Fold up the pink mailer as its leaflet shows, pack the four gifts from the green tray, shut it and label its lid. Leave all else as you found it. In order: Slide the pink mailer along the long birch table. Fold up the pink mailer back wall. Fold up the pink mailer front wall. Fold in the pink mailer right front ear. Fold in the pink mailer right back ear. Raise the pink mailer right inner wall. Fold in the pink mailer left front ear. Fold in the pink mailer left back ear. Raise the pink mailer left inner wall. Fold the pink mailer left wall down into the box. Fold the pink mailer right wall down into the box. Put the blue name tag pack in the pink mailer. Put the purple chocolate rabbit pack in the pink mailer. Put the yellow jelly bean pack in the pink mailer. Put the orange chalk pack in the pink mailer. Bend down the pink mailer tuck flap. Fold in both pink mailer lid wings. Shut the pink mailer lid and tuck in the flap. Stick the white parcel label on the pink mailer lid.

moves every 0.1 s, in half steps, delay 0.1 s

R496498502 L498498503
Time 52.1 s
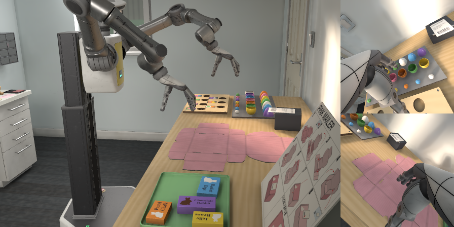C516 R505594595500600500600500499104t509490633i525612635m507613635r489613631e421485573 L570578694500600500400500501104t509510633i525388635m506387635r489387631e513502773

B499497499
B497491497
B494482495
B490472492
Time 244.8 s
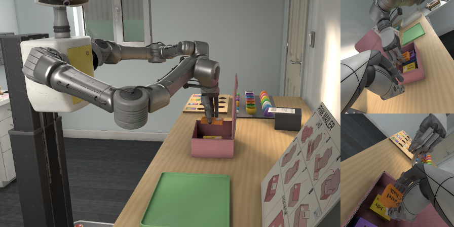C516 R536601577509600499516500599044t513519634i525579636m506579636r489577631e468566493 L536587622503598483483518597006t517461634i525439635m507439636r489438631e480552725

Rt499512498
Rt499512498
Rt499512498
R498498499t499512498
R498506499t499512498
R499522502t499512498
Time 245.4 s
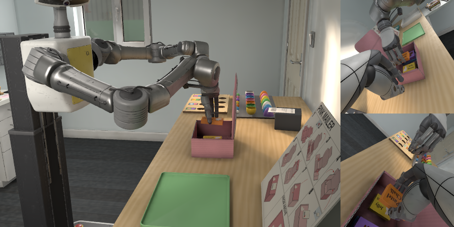C516 R537601577509600499516500599044t513519634i525579636m506579635r489577631e468566493 L536587621503598483483518597006t517461634i525439635m507439636r489438631e480552725

R499540502t499512498
R497556501t499512498
R497558498t499512498
R497546498t499512498
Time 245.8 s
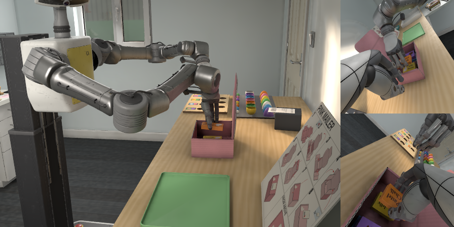C516 R537611577508600499516500599044t513519634i525579636m506579635r489577631e467572495 L536587621503598483483518597006t517461634i525439635m507439636r489438631e481552725

R497530498t499512498
R498520499t499512498
R497514501t499512498
Rt499512498
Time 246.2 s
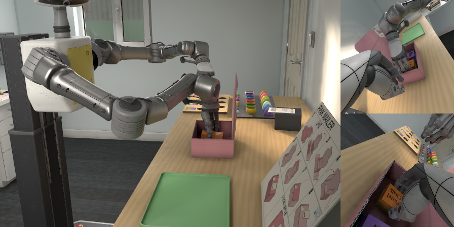C516 R537617577509600499516500599044t513519634i525579636m506579635r489577631e466574495 L536587621503598483483518597006t517461634i525439635m507439636r489438631e481552725

Rt499512498
Rt499512498
Rt499512498
Rt499507499i500496499m500499499r500499500 Lt500503500i500496500m500497500r500496500
Rt500501500i500499500m500499500r500499500 Lt499506500i500493500m500493500r500493500
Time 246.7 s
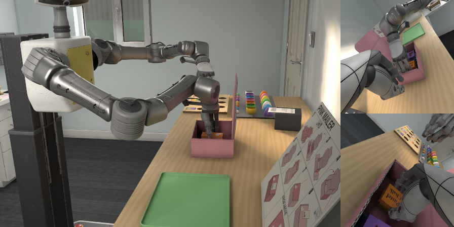C516 R537618577509600499516500599044t513519634i525579636m506579635r489577631e466575495 L536587621503598483483518597007t517461634i525438635m507438636r489437631e481552725

R497496498t500499500i500501500m500501500r500501500 Lt499509500i500490500m500490500r500490500
Lt498510500i500489500m500489500r500490500
Ri500501500m500502500r500502500 Lt499509500i500492500m500492500r500492500
R498496499t500499500i500502500m500502500
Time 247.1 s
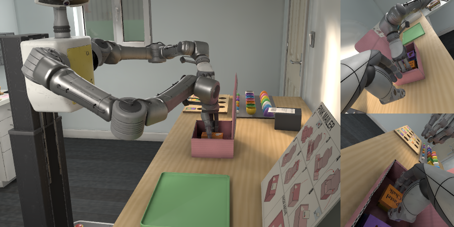C516 R537617577509600499516500599047t513517634i525581636m506580635r489578631e466575495 L536587621503598483483518597028t515471634i525427635m507427636r489426631e481552725

R498486499t499496500i500505500m500505500r500505500
R497466498i500506500m500506500r500508500
R494440499t500498500m500504500r500507500
R494414499t500501500
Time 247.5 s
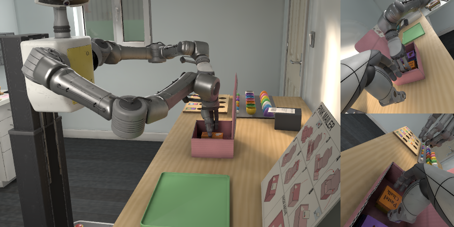C516 R536611577509600499516500599057t513514634i525587636m506586635r489586631e466572494 L536587621503598483483518597035t514475634i525424635m507424636r489423631e481552725

R494402494503510499500
R493404484505528499500e497456473
R494412471506546497500i499500500 L496500491503502499500
R495416460507564495500 L496506475504508500500
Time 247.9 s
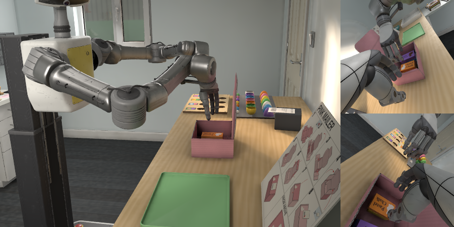C516 R536594576510600500528498596056t513515634i525587636m506586635r489587631e467565491 L536587622503598483483518597035t514475634i525424635m507424636r489423631e480552725

R495418456510576494500 L495518453509518500500
R495418453513582494500 L493530427514528499500
R496418451514584492500 L492536410519534499500
R496416451514584492500 L489540402519536499500
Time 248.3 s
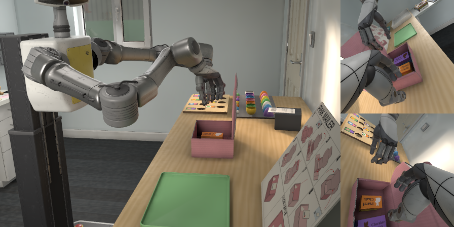C516 R535578567514599501573489567056t513515634i524587636m506586635r489587631e462560482 L536592611501599490498510599035t514475634i525424635m507424636r489423631e488554716

R496418454511580493500 L490542416516530500500
R496422459510574494500 L491544444510518499500
R506432469507566495500 L494534474504508498500
R530438480506556497500 L495518493
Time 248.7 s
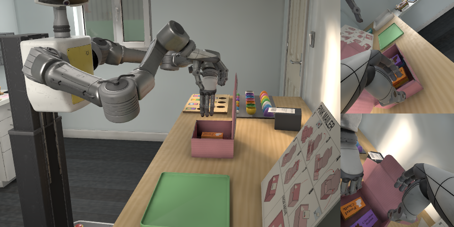C516 R536562557519598501596481518056t513515634i524587636m506587635r489587631e462556482 L534601596500600500515500599035t514475634i525424635m507424636r489423631e498558698

R555450492504542498500
R576466504501524498500 L499500502500500500500
R581482512
R571488513
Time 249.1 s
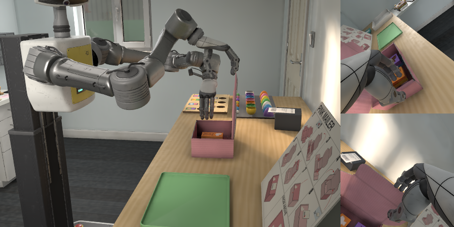C516 R550552556520598499598480492056t513515634i524587636m506587635r489587631e471549492 L534603596500600500516500599035t514475634i525424635m507424636r489423631e498560696

R548492509
R523496504 L496496500
hold
hold
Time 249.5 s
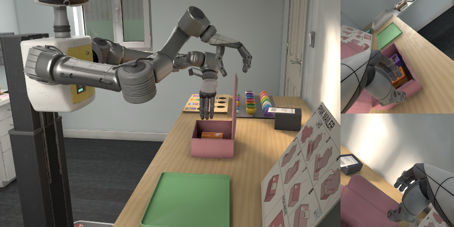C516 R557551558521598498598479493056t513515634i524587636m506587635r489587631e473547496 L534603596500600500516500599035t514475634i525424635m507424636r489423631e498560696

hold
hold
R500508500t500502500i500499500m500499500r500499500 L498512499t500498500i500501500m500502500r500501500
R501518498t501505500i500495500m500495500r500495500 L498524499t501494500i500505500m500506500r500505500
R504526498 L497536501
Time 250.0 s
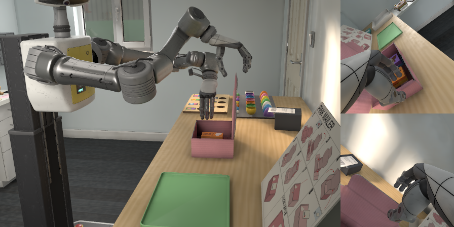C516 R557553558521598498598479493054t513516634i524587636m506586635r489586631e473548496 L534605596500600500516500599033t514474634i525425635m507425636r489424631e498561696

R504528498t501504500i500495500m500495500r500495500 L498538499t501495500i500505500m500506500r500505500
R503528499t501504500i500495500m500495500r500495500 L498538499t501496500i500505500m500506500r500505500
R503522499i500495500m500495500r500495500 L498532499t501496500i500505500m500506499r500505500
R501514498t501504500i500494500m500495500r500495500 L497518501t501496500i500505500m500506499r500505500
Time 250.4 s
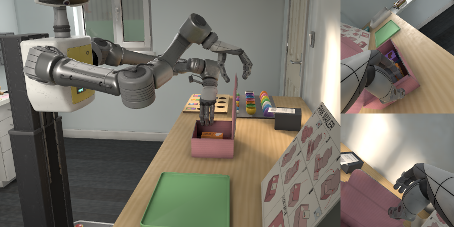C516 R558558558521598498598479493041t514522634i524579636m506579635r489579631e473552496 L535612596500600500516500599019t516467634i525432635m507433636r489431631e497565696

Rt501504500i500494500m500495500r500495500 Lt501496500i500505500m500506500r500505500
Rt501504500i500494500m500495500r500495500 Lt501496500i500505500r500505500
Rt501504500i500494500m500495500r500495500 Lt501496500i499505500m500499500r500505500
Rt501504500i500494500m500495500r500495500 Lt501496500i499505500r500505500
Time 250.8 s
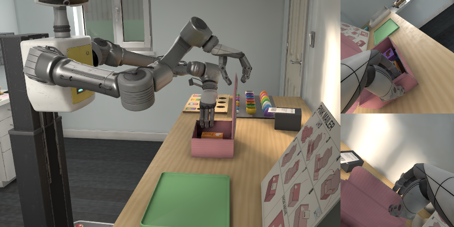C516 R559560557521598498598479493030t515526634i524572636m506572635r489573631e473552496 L534614596500600500516500599008t516463634i525438636m507438636r489437631e497566696

Rt501504500i500494500m500495500r500495500 L497500501t500496499i499503499m500504499r500506500
Rt501504500i500494500m500495500r500495500 L497504501t501486495i499508496m499508498r500503499
Rt501504500i500494500m500495500r500495500 L497508501t502476490i498513494m499510497r500505498
Rt501504500i500494500m500495500r500495500 L497508501t503473488i498514494m499508496r500506498
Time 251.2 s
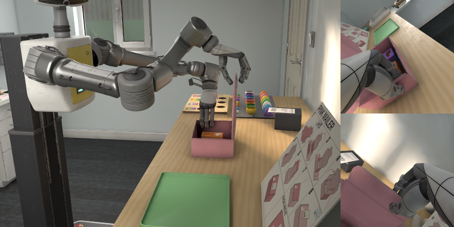C516 R559560557521598498598479493018t515531634i524564636m506566635r489566631e473552496 L534614596500600500516500599005t517461634i525440635m506440635r489440632e497566696

Rt501504501i500494500m500495500r500495500 Lt503473488m500508496r500505498
Rt501504501i500493500m500495500r500495500 Lt503473488
Rt501505500m500495500r500495500 Lt502473489
Rt501507500m500495500r500495500 Lt502474489
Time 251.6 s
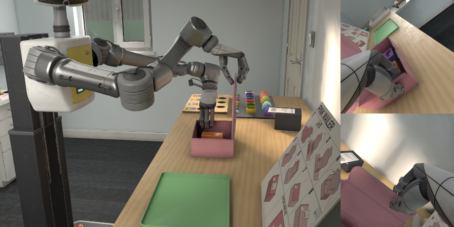C516 R559560557521598498598479493006t516536635i525557636m506559636r489560632e473552496 L534614596500600500516500599004t517460634i525441635m507440635r488440631e497566696

Rt501507500m500496500r500496500 Lt502474489
R497500501500500488500t501507498i499493498m500499499r500495500 Lt502473489
R496502500498500476500t502516493i498487495m500497497r500495500 Lt502473489
R494508499497500461500t503526488i496482492m500495496 Lt502473489
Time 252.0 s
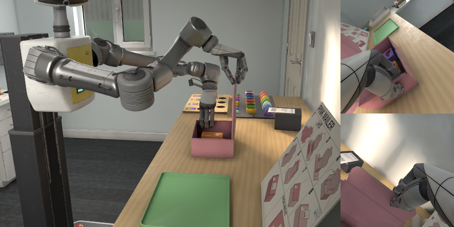C516 R559560557526597498596474493000t517539635i525555636m506556635r489554632e471555494 L534614596500600500516500599004t517461634i525441635m507440635r488440631e497566696

R497516498497500452500t503528487i495482492m500495497r500495497 Lt502473489
R498528499496500447500t503528488r500494497e465574477 Lt502473489
R501544498495500449500t503527489e460582482 Lt502473489
R504564498496500454500t503527488r500495498e458590492 Lt502473489
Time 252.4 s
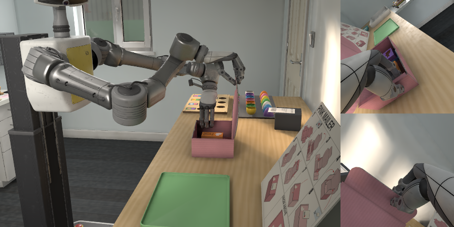C516 R559561557556583496583444493000t517541634i527555636m507555634r488553632e465568490 L534614596501600500516500599004t517461634i525441635m507440635r488440631e497566696

R508576498497500461500t503526488i494483492e459592500 Lt502473489
R511578497497500466500t503526489e462582506 Lt502473489
R513572498498498471500t503527488 Lt502473489
R511562497497498477500t503527488i494484493r501496498 Lt502473489
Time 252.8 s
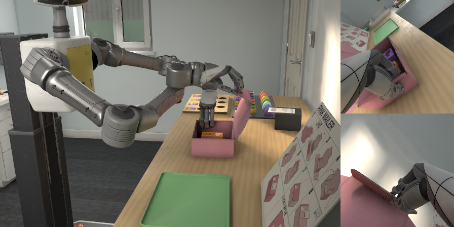C516 R561571557574567494566425495000t517540634i527554636m507555633r488553631e459580490 L534614596500600500516500599004t517461634i525441635m507440635r488440631e497566696

R510554499498500483500t503528488 Lt502473489
R504540500499500493500t503527488 Lt502473489
Rt503527488 Lt502473489
Rt503528488 Lt502474489
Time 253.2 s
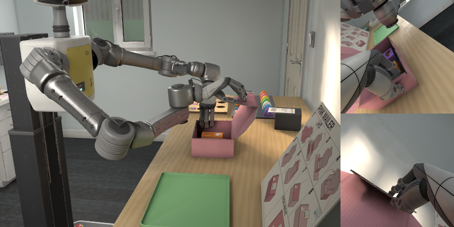C516 R564578556584554493554416496001t517539634i530556636m507557634r489554632e455589492 L534614596500600500516500599004t517461634i525441635m507440635r488440631e497566696

Rt503528488 Lt502474489
Rt503528488 L500500500500500500500t502473489
Rt503528488 Lt501473489
Rt503528488 Lt501473489i497513495
Rt503528488 Lt501473489r501505498
Rt503528488 Lt501473489
Rt503528488 Lt501473489
Rt503528488 Lt501473489
Rt503528488 L498500499t501473489
Rt503527488r500495498 Lt501475489i498512495
Rt501513496i495492497m500497499r500498499 Lt500487496i499506498m500504499r500502499
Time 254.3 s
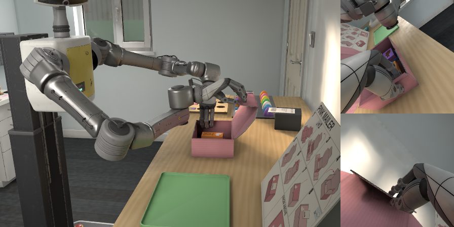C516 R564578556584553493553415495001t517539634i530556636m507557634r489554632e455590492 L534614596500600500516500599004t517461634i525441635m507440635r489440631e497566696

Rt500499500i500501500m500500501r501500500 Lt500499500i500499500m500499500r500499500
Rm500501500r500501500 Lt500501500
R496508502 L499500502i500499500r500499500
Rt500501499i500499500m500500499r500500499 Li500499500m500499500r500499500
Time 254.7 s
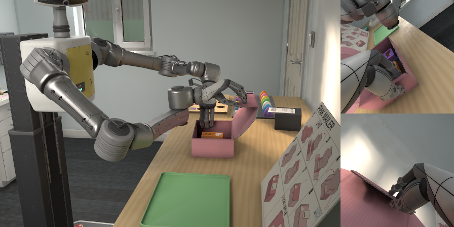C516 R564580556583555493555416496007t516536635i530559637m507560635r489557633e454590492 L534614596500600500516500599007t516463634i525439635m507439635r489439631e497566696

Rt500501499i499500500m500500499r500501499 Lt500501500i500498500m500498500r500498500
R492494502t500497499i500506500m500504499r500506500 Lt499505500i500494500m500494500r500494500
R481482505t499494499i497510498m500510500r500511499 Lt499509500i500491500m500491500r500490500
R472470505t498490500i496513496m500512501r500512499 L498498499t498510500i500489500m500489500r500490500
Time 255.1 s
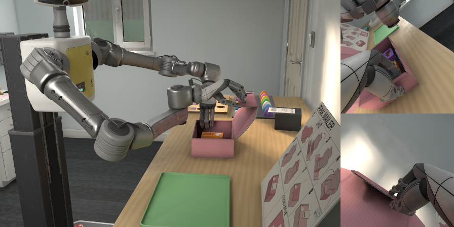C516 R562579557583556494556417496015t516533634i529563638m507565634r489563632e454589491 L535614596500600500516500599018t516468634i525433635m507433635r489433631e497566696

R468462504t498490500i496518494m500512501r500512500 Lt499508500i500491500m500491500r500490500
R462454494i496521496m499508501r500510500 L498486499
R454446480t500498500i497513499m499504500e492476470 L496468500
R454444460507498508500i500498502e484462452 L498442503501494503500
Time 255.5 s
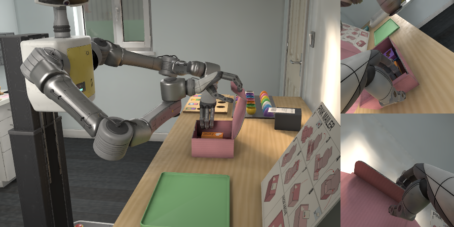C516 R555570556582556494556417496042t514523634i524586632m506577635r489576631e453587488 L535612596500600500516500599035t514475634i525424635m507424635r489423631e497565696

R460450440517496523500t500502500i501491503e477450439 L503424506499486506500
R474464428527494538500e475440435 L515422513497470514500
R488480424534492549500t500501500e474432437 L524436523495454525500
R498492423541492558500e473422438 L532448532495440534500
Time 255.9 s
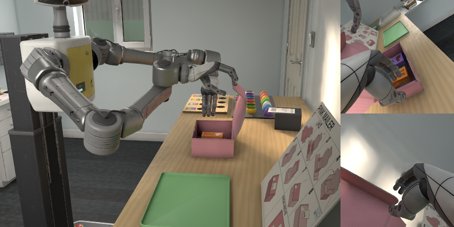C516 R549563544570571505571431488036t514525634i525578635m506577635r489577631e449578478 L536599598493600498501502600035t514475634i525424635m507424635r489423631e498559698

R501498422542490563500i500499500 L535452536494434535500
R502498423541490561500 L536450537494430535500
R503500430539490557500 L536448537494428535500
R509508440536492553500 L544452532494428535500
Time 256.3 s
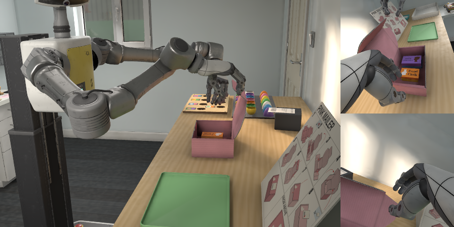C516 R549564528530589535595476479035t514525634i524576635m506577635r489577631e443559464 L544587605470594482449500586035t514475634i525424635m507424635r489423631e494553706

R519518451536494550500 L560456525494430535500
R534532464534494549500 L574462515493430537500
R548546477533492547500 L585462509493430537500e516476477
R549546487527492538500 L584466506494432535500e520474470
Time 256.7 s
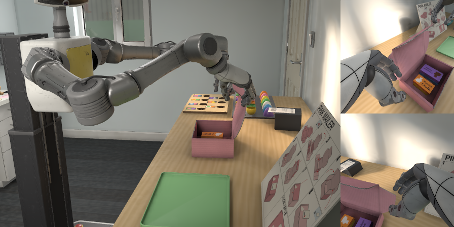C516 R553569521500584555598511482035t514525634i524576635m506577635r489577631e446553466 L556579608461584463419488557035t514475634i525424635m507424635r489423631e495550707

R538538494520496530500 L579466506496434532500
R520522498511498518500 L562482496498450524500
R506508501 L544500484499470513500
L523512481500486504500
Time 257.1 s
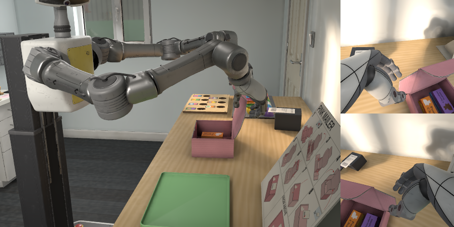C516 R559575520483574565594531489035t514525634i524576635m506577635r489577631e457552475 L571574608463575445407470522035t514475634i525424635m507424635r489423631e498545701

L507508488
L499500497
R497498501
Ri500501500 L497498501500500500500t500499500r499501500
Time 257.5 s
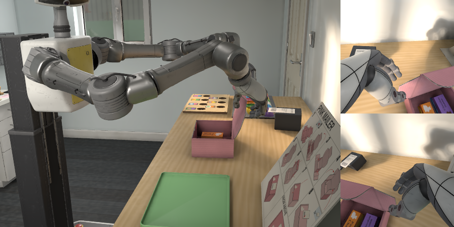C516 R559576520484574565594531489035t514525634i524576635m506577635r489577631e457552475 L573576606464574443407469519035t514475634i525424635m507424635r489423631e500546698

R497506505t500503500i500497500m500497500r500497500 L496504495t501495500i500503500m500504500r499504500
R499516513t501504500i500496500m500496500r500495500 L494514487t501494500i500504500m500505500r500505500
R501526523t501504500m500496500 L493526480t501495500i500504500m500505500r500505500
R500530528t501504500i500496500m500496500r500495500 L492532477500498500500t501496500i500505500m500505500r500505500
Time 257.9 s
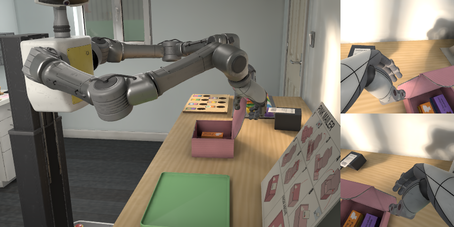C516 R560578522484574565594531488029t515528634i524573635m506574635r489573631e457553476 L573578604464574443407469519027t515470634i525427635m507428635r489427632e500547697

R500532528500498500500i500496500m500496500r500495500 L490532478t501496500i500505500m500505500r500505500
R500528525t500503500i500496500m500496500r500495500 L489528480i500505500m500505500r500506500
R499518518t500503500i500496500m500496500r500495500 L492518486501498498500t501496500i500505500m500505500r500506500
Rt500503500i500496500m500496500r500495500 L495508493t501496500i500505500m500505500r500506500
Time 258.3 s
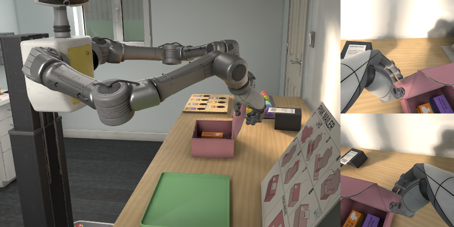C516 R560585528483574565594531489020t516532634i524568635m506568635r489567631e458558478 L572585599465574443406469517015t516466634i525434635m507435635r488435632e501551695

Rt501503500i500496500m500496500r500495500 Lt501496500i500505500m500505500r500506500
R497498501t501503500i500496500m500496500r500495500 Lt501496500i500505500m500505500r500506500
Rt501504500i500496500m500496500r500495500 Lt501496500i500505500m500505500r500506500
Ri500496500m500496500r500495500 Lt501496500i500505500m500505500
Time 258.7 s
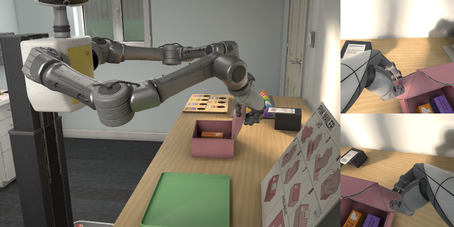C516 R560585528483574565595531489011t516536634i525563635m506563635r489560631e458558478 L572585599465575443406469517003t517460634i525440636m507441636r489442632e501551695

Rt501503500i500496500m500496500r500495500 Lt501496500i500505500
Rt501503500i500495500m500495500 Lt501492497i499504498m499502498r500503499
R493496501497508501500t501503500i500495500m500495500 L495496501502492501500t502477490i497511494m499506496r500505498
R487494502495520501500t501503500i500496500m500496500 L488494500505480499500t504464481i496518490m499510494r500506497
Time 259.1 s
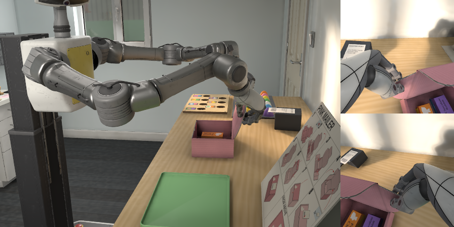C516 R560585528484575564594531488002t517540634i525558636m506557635r489556632e458558477 L572585599466575443406469515000t517458634i525444635m506443635r488444632e501551695

R481492505490536501500t500501500i500499500m501500500 L481492501511466497500t505463480i496519490m499511494r501507497
R476490509486548501500t501516494i498491496m500496497r500497499 L474490501515454497500t504464480i498520490
R474488513483554502500t503530486i497484492m500492495r500495498 L471490498517446498500t504465481i499520490e504484493
R477490517482556503500t505537480i496480490m499489494r500493497 L474490492517444498500t504465481r500507497e511484476
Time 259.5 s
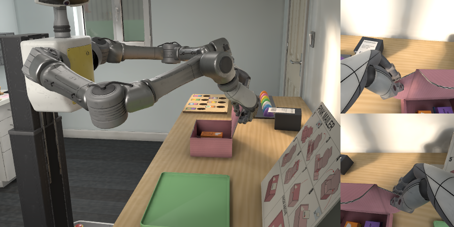C516 R557584529502581559585529457000t517542634i525555635m507556635r489556632e454557473 L568584599485581443406471484000t517457633i523444634m505444635r489444632e500549697

R480492519482558503500t504536480i495482490r500492496 L475492488517444498500t504465481e519488458
R480494523482558503500t504536481i494481490m499489494 L474494485519444499500t504465481i496519491e524492442
R482492524482558503500t504536481 L476494482520444498500t503465481e527490428
R485490526482556503500t504536481r500493497 L477492480518444497500t503465481e528486419
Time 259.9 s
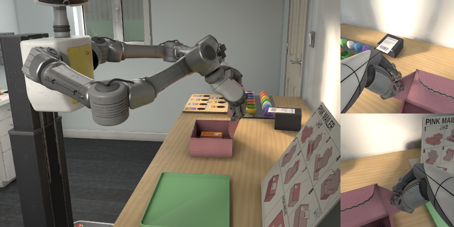C516 R554583531520587546564524427000t517542633i526555635m507556634r489556631e456557475 L565583598505587451417476450000t517457633i524444635m505444635r489445632e502547692

R488492525484550504500t504536481r500494497 L479494481515450497500t503465481
R491492525486542504500t504536481 L484492484514460499500t503465481i496520490
R495494518492528502500t504536481i494480490 L489494487509474500500t503465481
Rt504536481 L493498492504488500500t503465481
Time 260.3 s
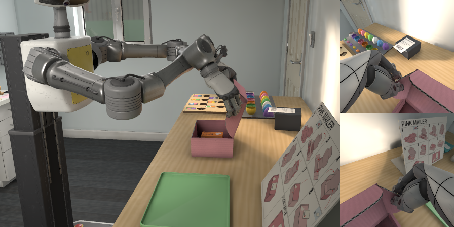C516 R553582534531591528536516408000t517543633i526555635m507556634r489555631e464555484 L563582595521591464437484424000t517457633i525444635m505444634r489445631e507544678

R497498505499502502500t504536481 Lt503465481i495519490
R498498503499500502500t504535481i494479489 L495498497t503465481
R498498503t504535481 Lt502465481
R498498503t504534483i495480490m498490495r500495498 Lt502465481
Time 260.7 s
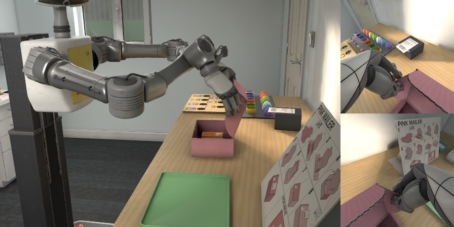C516 R553582535532591526533515407000t517543633i526556635m507556634r489555631e466555486 L563582595522591466440485422000t517457633i526444635m505444634r489445631e507544675

R496498507t502517494i497490496m499495498r500498499 Lt502465481
R494498510502502501500t500499500i501500500m501500500r501500500 Lt502465481
R492496514i501500500m501500500r500501500 Lt502465481
R492496518i500500499m501501500e508492509 Lt502465481
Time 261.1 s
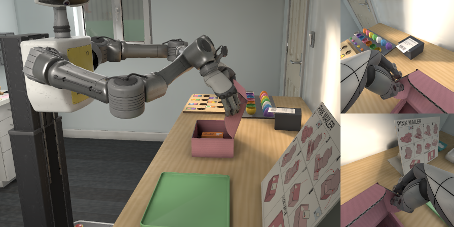C516 R552582536532591526531515406001t517541634i526558636m507557635r489556631e466556487 L563582595522591466440485422000t517457633i526444635m505444634r489445631e507544675

R493496524499496502500t500500499i499500499m500501499r500502500e507492508 Lt502465481
R491496527502492501500t500499500m500501499r500502500 Lt502465481
R493496533503488502500t499495500i500502499m500506500r500506500 Lt502465481
R495496536504486500500t498490500i499506498m500510500r500510500 Lt502465481m501510495
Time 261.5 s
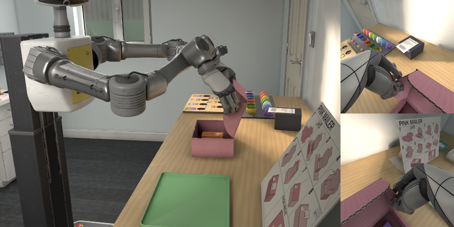C516 R551581540531591528535516408007t517539634i526565637m508560634r489559631e467555488 L563582595522591466440485422000t517457633i526444635m505444634r489445631e507544675

R495496536504486500500t498486500i499509498m499512501r500513500 Lt502465481
R495496534504488500500t498486500i499510497m499512500r500513500 Lt502465481
R490496517504486500500t498490500i498509497m499511500r500512500 Lt502465481m498509495
R485496498504482500500t499492500i498509497m500511500r500511500 Lt502465481m498509496
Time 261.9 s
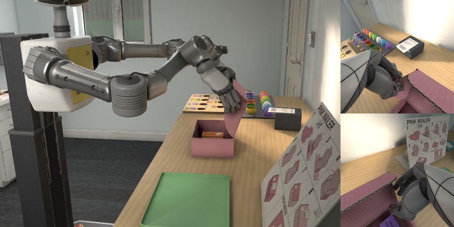C516 R550580546529590532542518411040t514523634i525583634m507575635r489575631e467555488 L563582595522591466440485422000t517457633i526444635m507444635r489445631e507544675

R486494480507480499500t499492501i498509499m500511501r500511500 Lt502465481r500507497
R490490469507478499500t499493500i499507500m500508500r500509500 Lt502465481m500510495
R494486458510470499500t499497500i500504501 Lt502465481
R495482440513460498500i500500501m500502500 Lt502465481m499509495r500508496
